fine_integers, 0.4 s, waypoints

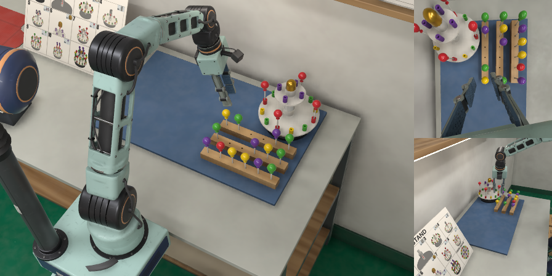R 538 -41 184, 7 -23 -97, -97 -26 -1, 39. Base. Camera -441 -613 1421, 51 35 -78, 50 -87 -6
53790,-4054,18442,23706,-18159,2911,3875,0,0,0

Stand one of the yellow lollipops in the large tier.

53233,-1474,15507,22470,-19044,3117,3877,-3,0,0
